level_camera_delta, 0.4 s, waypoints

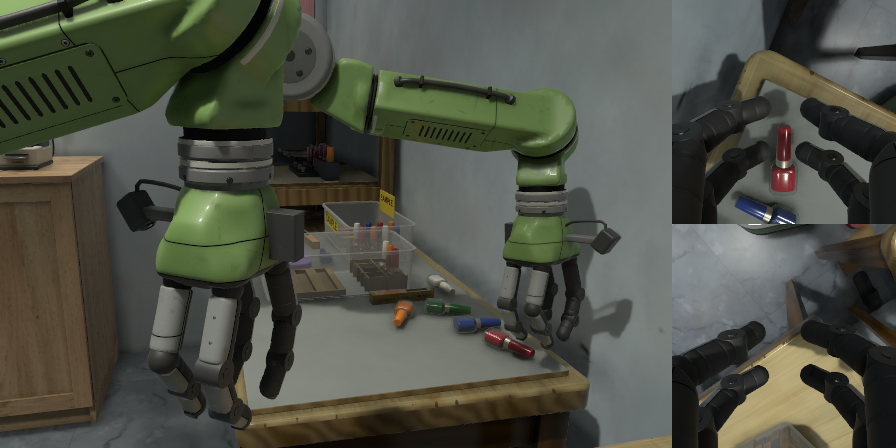R -71 203 336, -1 100 0, 38 0 92, 24, tips 18 -20 147, 18 20 147, -18 20 146, -18 -20 146. L 265 282 612, 7 99 -10, -80 0 -60, 20, tips 18 19 146, 18 -17 146, -18 -17 146, -18 17 146. Base. Camera 337, 0 23 97, 100 -1 0

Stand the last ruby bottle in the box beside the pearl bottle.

R500500500500500500501t500500500i500500500m500500500r500500500 L500527499500500500496t500498500i500504499m500503500r500496499 B500500500
